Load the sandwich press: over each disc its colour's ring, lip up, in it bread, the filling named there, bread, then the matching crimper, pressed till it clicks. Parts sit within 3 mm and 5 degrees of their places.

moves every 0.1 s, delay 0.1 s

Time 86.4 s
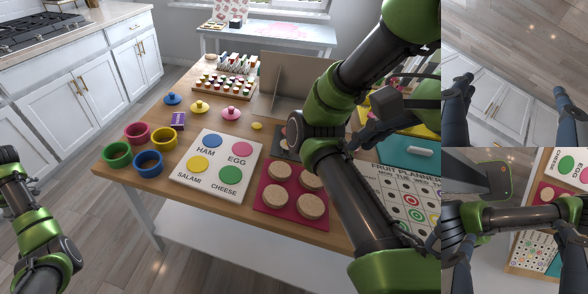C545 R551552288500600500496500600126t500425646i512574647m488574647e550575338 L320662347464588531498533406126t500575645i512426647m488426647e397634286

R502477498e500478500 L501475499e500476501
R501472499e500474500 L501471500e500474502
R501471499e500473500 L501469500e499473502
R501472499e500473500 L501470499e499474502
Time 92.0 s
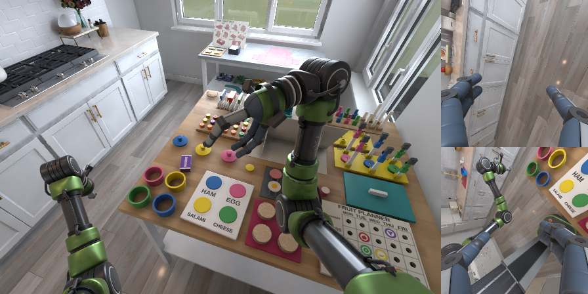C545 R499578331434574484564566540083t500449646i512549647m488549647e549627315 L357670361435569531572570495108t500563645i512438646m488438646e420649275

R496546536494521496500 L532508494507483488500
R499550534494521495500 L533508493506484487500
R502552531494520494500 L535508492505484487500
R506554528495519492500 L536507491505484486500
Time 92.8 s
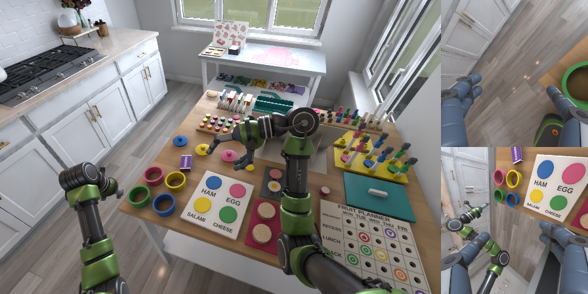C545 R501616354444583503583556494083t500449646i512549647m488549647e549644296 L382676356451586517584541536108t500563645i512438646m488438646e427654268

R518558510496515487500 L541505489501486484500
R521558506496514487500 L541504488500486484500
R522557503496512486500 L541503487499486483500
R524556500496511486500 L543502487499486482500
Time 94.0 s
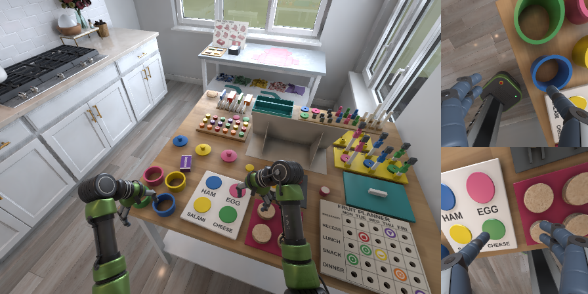C545 R528676353496600501588504453083t500449646i512549647m488549647e550657266 L422679344500600500570500571108t500563645i512438646m488438646e435657257

R505507496 L500500499
hold
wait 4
R500498498 L500499498
hold
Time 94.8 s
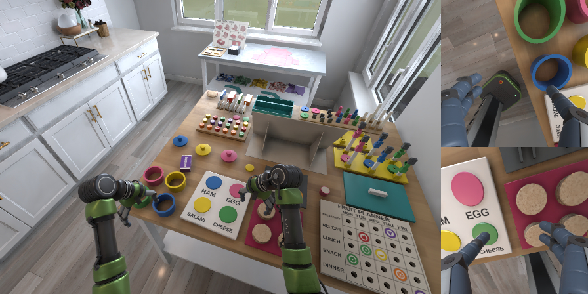C545 R530679351500600500588500453083t500449646i512549647m488549647e550657263 L422679344500600499570500572108t500563645i512438646m488438646e435657257

hold
hold
B500501499
B503506491
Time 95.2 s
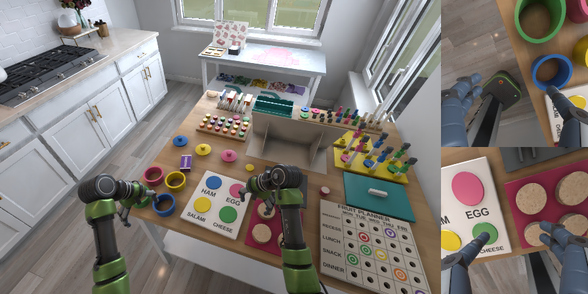C545 R530679351500600500588500453083t500449646i512549647m488549647e550657263 L422679344500600499570500571108t500563645i512438646m488438646e435658257

L500499499 B510515477
B517525461
B522534447
B526540438
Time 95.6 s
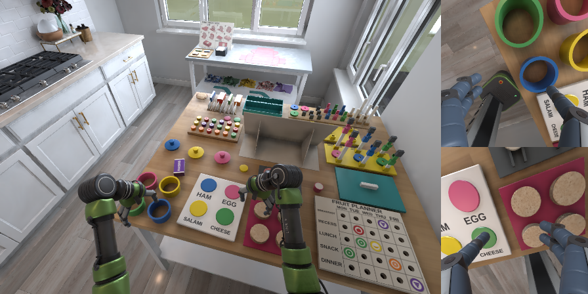C545 R529679352500600500588500453083t500449646i512549647m488549647e549657265 L422678345500600500570500572108t500563645i512438646m488438646e434658256

B529543433
B529542433
B527539437
B523534445
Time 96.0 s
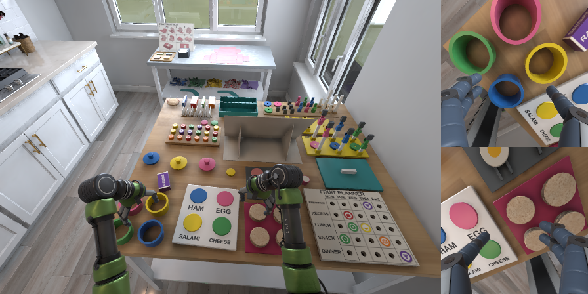C545 R531679351500600500588500453083t500449646i512549647m488549647e553657264 L423679344500600499570500571108t500563645i512438646m488438646e438657254

B518526457
B511517472
hold
hold
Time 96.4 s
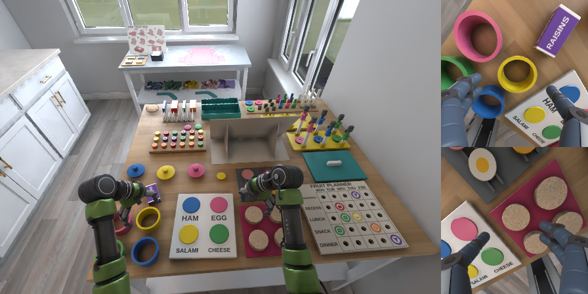C545 R531679350500600500588500453083t500449646i512549647m488549647e552657262 L423679343500600499570501571108t500563645i512438646m488438646e437657255

hold
hold
hold
hold
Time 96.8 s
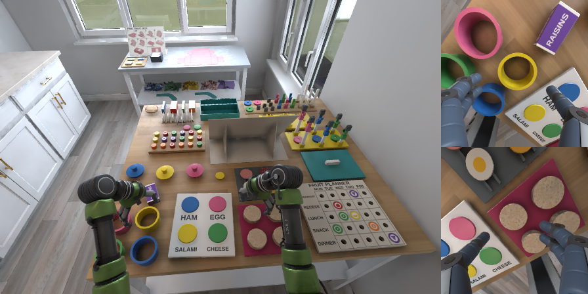C545 R530679351500600500588500453083t500449646i512549647m488549647e549657264 L422678344500600500570500572108t500563645i512438646m488438646e434658257

hold
hold
hold
hold
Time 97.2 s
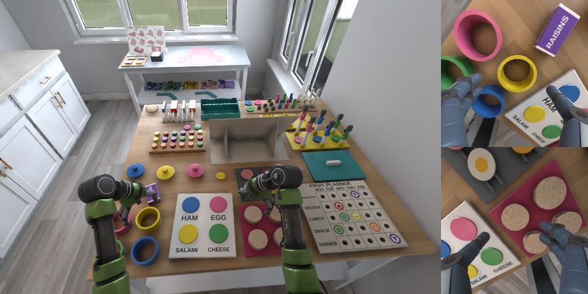C545 R530679351500600500588500453083t500449646i512549647m488549647e550657263 L423679344500600499570500571108t500563645i512438646m488438646e435657257

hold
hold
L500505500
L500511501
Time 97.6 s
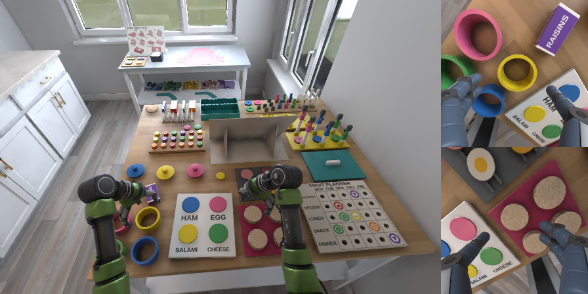C545 R530679351500600500588500453083t500449646i512549647m488549647e550657263 L422679344500600499570500571108t500563645i512438646m488438646e435657257

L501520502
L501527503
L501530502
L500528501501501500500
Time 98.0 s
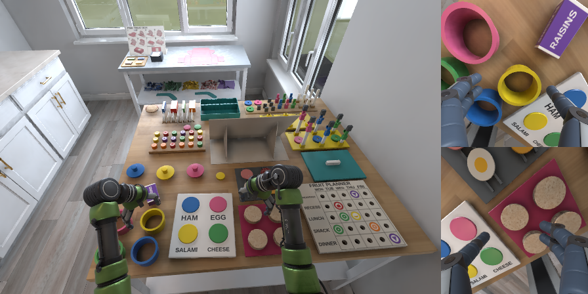C545 R530679351500600500588500453083t500449646i512549647m488549647e550657263 L423687345500600499570501571108t500563645i512438646m488438646e435658256

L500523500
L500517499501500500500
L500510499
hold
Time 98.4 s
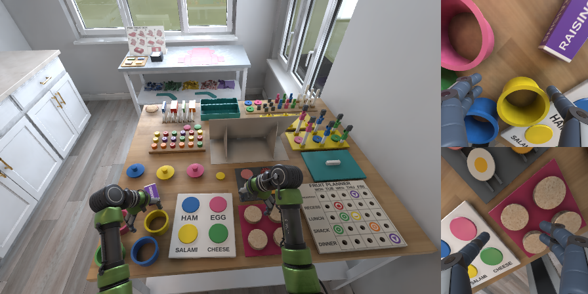C545 R530679351500600500588500453083t500449646i512549647m488549647e550657263 L423695345500600500570500571108t500563645i512438646m488438646e436658253

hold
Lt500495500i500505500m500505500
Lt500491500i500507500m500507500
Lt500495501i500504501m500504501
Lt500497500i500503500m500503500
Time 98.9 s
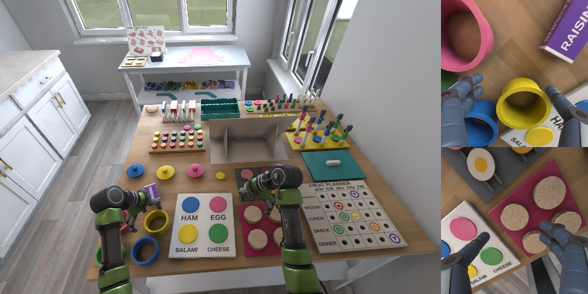C545 R530679351500600500588500453083t500449646i512549647m488549647e550657263 L422695346500600500570500571099t500559645i512442646m488442646e436658253

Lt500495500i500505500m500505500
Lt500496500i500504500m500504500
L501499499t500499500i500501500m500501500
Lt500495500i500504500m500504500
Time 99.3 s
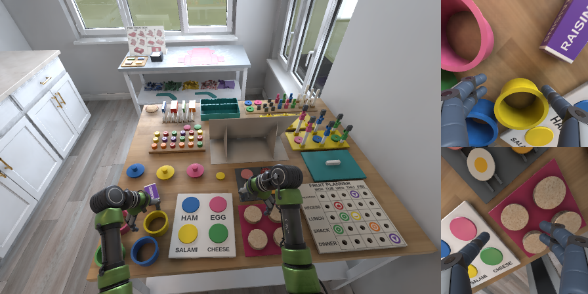C545 R530679351500600500588500453083t500449646i512549647m488549647e550657263 L423695346500600500570500571089t500553646i512447647m488447647e436658253

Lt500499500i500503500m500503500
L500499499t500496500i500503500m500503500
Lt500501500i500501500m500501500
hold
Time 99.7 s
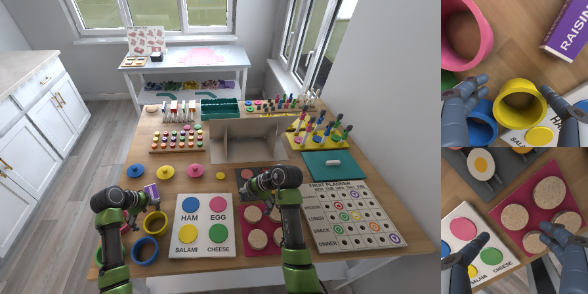C545 R530679351500600500588500453083t500449646i512549647m488549647e550657263 L423695345500600500570500571084t500551646i512450647m488450647e436658253

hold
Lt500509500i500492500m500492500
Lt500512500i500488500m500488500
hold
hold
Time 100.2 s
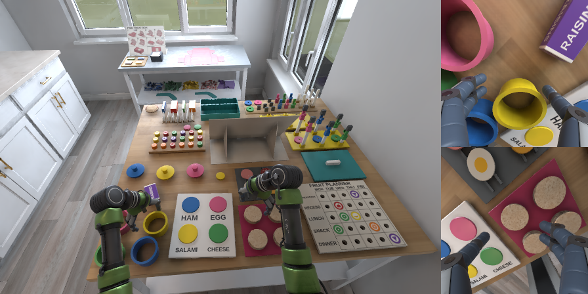C545 R530679351500600500588500453083t500449646i512549647m488549647e550657263 L423695345500600500570500571098t500558646i512443647m488443647e436658253

hold
hold
L500496499
L500491499
L502481498500502500500
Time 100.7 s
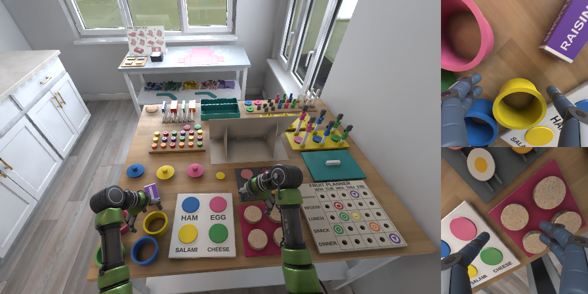C545 R530679351500600500588500453083t500449646i512549647m488549647e550657263 L423695345500600500570500571108t500563646i512438647m488438647e436658253

L506470496500505500500
L512467493500509500500
L518472489500514500500
L520482488500517500500
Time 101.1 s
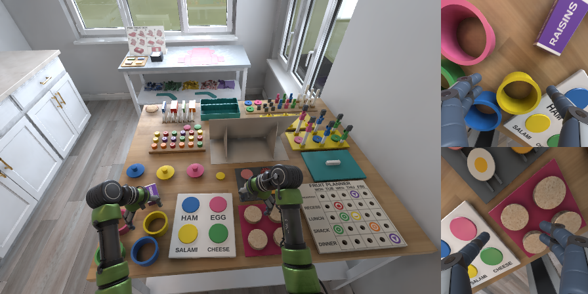C545 R530679351500600500588500453083t500449646i512549647m488549647e550657263 L424686345500600500574500567108t500563646i512438647m488438647e436658255

L519491489500516500500
L514496492500512500500
hold
hold
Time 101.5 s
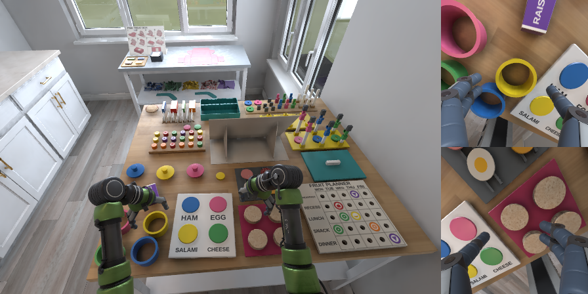C545 R530679351500600500588500453083t500449646i512549647m488549647e550657263 L431682341500600501585500552108t500563646i512438647m488438647e437658254

hold
hold
L500506499
L500514499
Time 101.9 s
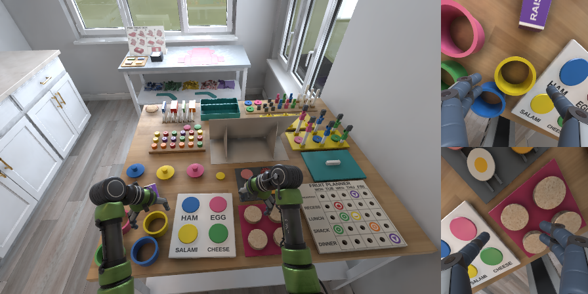C545 R530679351500600500588500453083t500449646i512549647m488549647e550657263 L431682341500600500586500550108t500563646i512438647m488438647e437658254

L500524499
L500530499
L500529499499500499500
L500523499
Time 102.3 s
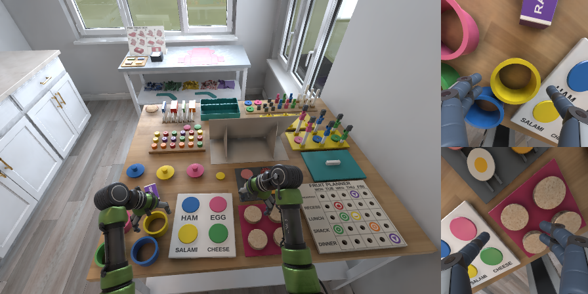C545 R530679351500600500588500453083t500449646i512549647m488549647e550657263 L431691341500600500586500550108t500563646i512438647m488438647e437658252

L500512499
L501505499
hold
Lt500497500i500504500m500504500
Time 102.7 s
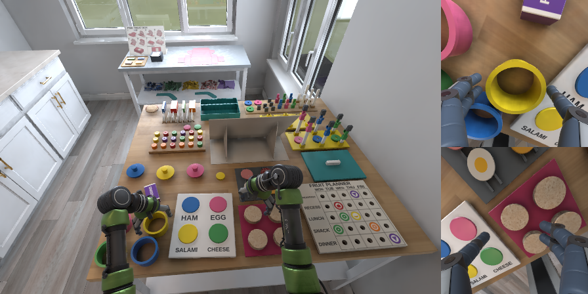C545 R530679351500600500588500453083t500449646i512549647m488549647e550657263 L431695341501600499586500550108t500563646i512438647m488438647e438659251

L500499499t500489500i500511500m500511500
Lt500497500i500502500m500502500
Lt500499500i500502500m500502500
Lt500496500i500505500m500505500
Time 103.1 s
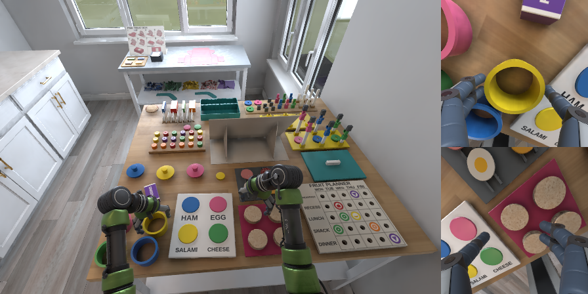C545 R530679351500600500588500453083t500449646i512549647m488549647e550657263 L431695341501600499586500550096t500557646i512444647m488444647e438659251

Lt500496500i500504500m500504500
Lt500496500i500504500m500504500
Lt500499500i500501500m500501500
Lt500495500i500504500m500505500
Lt500491500i500507500m500508500
Lt500489500i500508500m500509500
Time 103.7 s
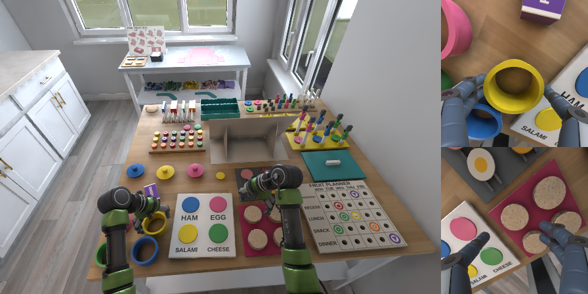C545 R530679351500600500588500453083t500449646i512549647m488549647e550657263 L431695341501600499586500550089t500554646i512448647m488448647e438659251

Lt500488500i500510500m500511500
Lt500489500i500509500
Lt500492500i500507500m500508500
Lt500494500i500505500m500506500
Lt500496500i500503500m500505500
L500498499t500497500i500502500m500503500
L500494499i500501500
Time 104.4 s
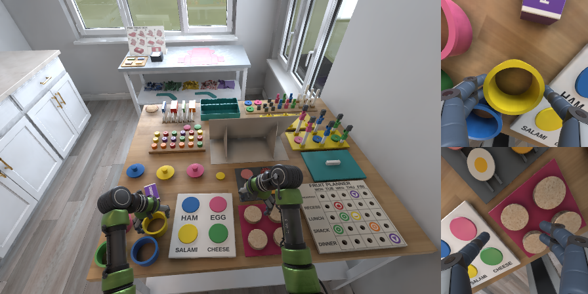C545 R530679351500600500588500453083t500449646i512549647m488549647e550657263 L431695341501600499586500550086t500553645i512450646m488449646e438659251

L501487499t500497500
L506476498m500502501
L513467496t500498501
L527468493501500500500
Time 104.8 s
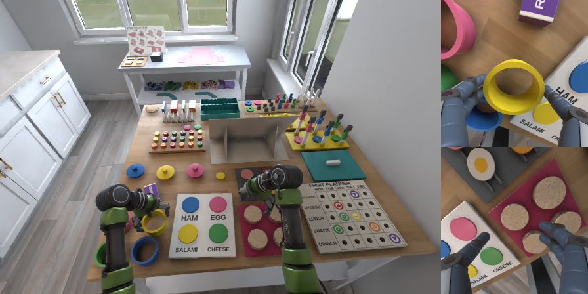C545 R530679351500600500588500453083t500449646i512549647m488549647e550657263 L433690340501600499586500550087t500553645i512450646m488448646e438658252

L541474490m500503500
L551485487t500493500i500504500m500506500
L555493486t500489500i500507501m500508500
L553500487501500499500t500486500i500509501m500510500
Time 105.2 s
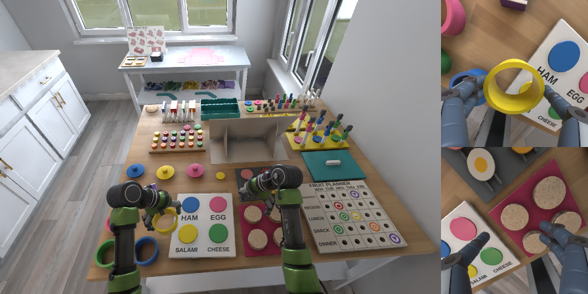C545 R530679351500600500588500453083t500449646i512549647m488549647e550657263 L447681337500600500586500550086t500553645i512450646m488449647e439659250

L547503488t500490500i500508500m500509500
L534505491t500493500i500506500m500507500
L521506494t500495500i500504500m500505500
L510504497t500496500i500502500m500504500
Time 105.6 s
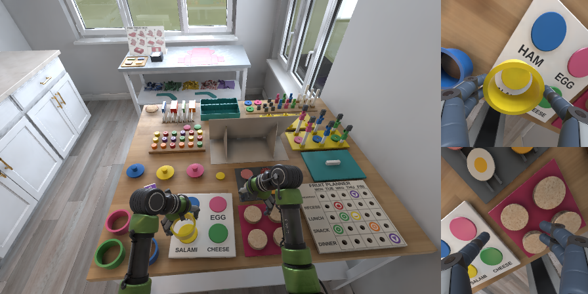C545 R530679351500600500588500453083t500449646i512549647m488549647e550657263 L463683334501600501586499550085t500553645i512451646m488450646e441659245

Lt500496500i500501500m500503500
Lt500497500
Lm500503500
Li500501500m500502500
L500500499t500498500
L500505499
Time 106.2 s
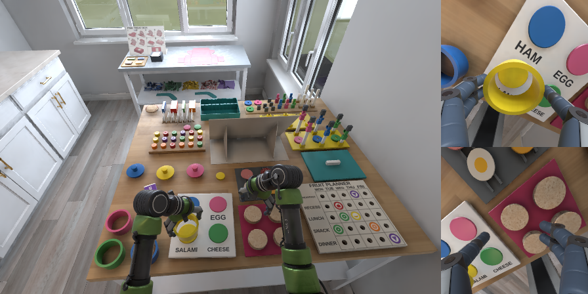C545 R530679351500600500588500453083t500449646i512549647m488549647e550657263 L464684333501600501586498550087t500553645i512450646m488449646e441659244

L499511498
L499516498
L499519498t500498501
L500517499
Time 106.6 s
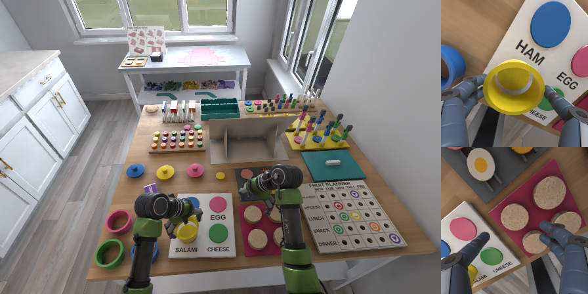C545 R530679351500600500588500453083t500449646i512549647m488549647e550657263 L464688333501600501586498550087t500554645i512450646m488449646e441659242

L500513499i500501500
L500507499t500496500i500502500m500503500
L500503499t500495500
Lt500499500i500501500m500501500
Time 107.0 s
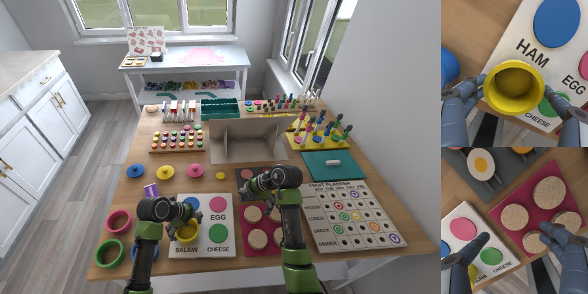C545 R530679351500600500588500453083t500449646i512549647m488549647e550657263 L464692333501600501586498550087t500553645i512450646m488449646e441659241

Lt500502500i500499500m500499500
Lt500503500i500497500m500498500
Lt500504500i500496500m500496500
Lt500505500i500495500m500495500
Lt500506500i500492500m500493500
Lt500504500i500494500
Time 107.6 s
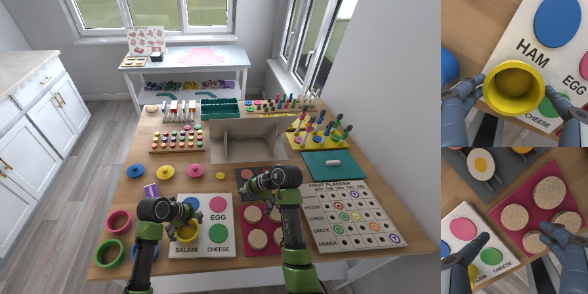C545 R530679351500600500588500453083t500449646i512549647m488549647e550657263 L464693333501600501586498550096t500558645i512445646m488444646e441659240

hold
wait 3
R500506500 L500494499t500499500i500501500m500501500
R500512501500501500500 L499488500
R501517501 L495481509500499500500
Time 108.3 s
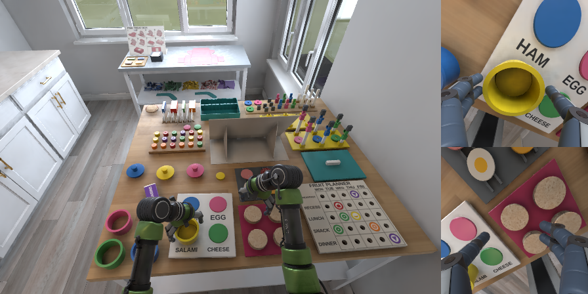C545 R530679351500600500588500453083t500449646i512549647m488549647e550657263 L464692333501600501586498550103t500561645i512440646m488440646e441659240

R501518501 L489479521t500496500i500505500m500505500
R500513500 L483483535t500488500i500513500m500513500
L478490545500499500500t500488500i500513500m500513500
L475495551t500488500i500513500m500513500
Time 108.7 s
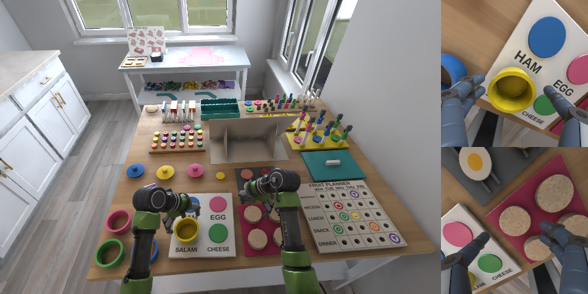C545 R530685352500600500588500452083t500449646i512549647m488549647e550658262 L461686340501600501586498551093t500556645i512446646m488446646e441659249

R500499499 L473497553500499501500t500488500i500513500m500513500
L473498553500499501500t500488500i500512500m500513500
L473498554t500488500i500512500m500512500
L473499554501499501500t500498500i500502500m500501500
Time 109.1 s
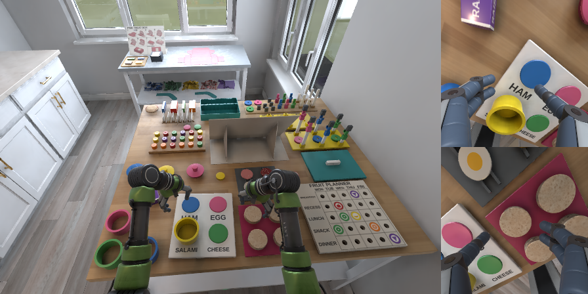C545 R530686352500600500588500452083t500449646i512549647m488549647e550658261 L452685359501600500585499552061t500540645i512462646m488462646e440655267

L473499554501498501500t500494499i500505500m500504500
L473499554t500499500i500501500m500501500
L473498554t500495500i500504500m500504500
L473498553500499500500t500498500i500502500
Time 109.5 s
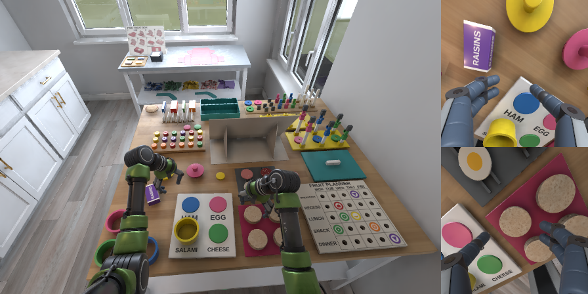C545 R530686352500600500588500452083t500449646i512549647m488549647e550658261 L442685379500600500584500554049t500534645i512468646m488468646e436647285

L474499551t500496500i500503500
L476500547501498500500t500500501i500500501m500500501
L480501542t500500501i500500501m500501500
L485502531i500499500
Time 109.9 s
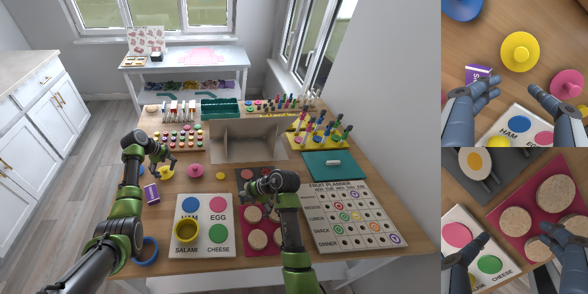C545 R530686351500600500588500452083t500449646i512549647m488549647e550658261 L432685398500600499584500555044t500531645i512470647m488470647e431633303

L490502520i500500499
L495502509t500500499
hold
hold
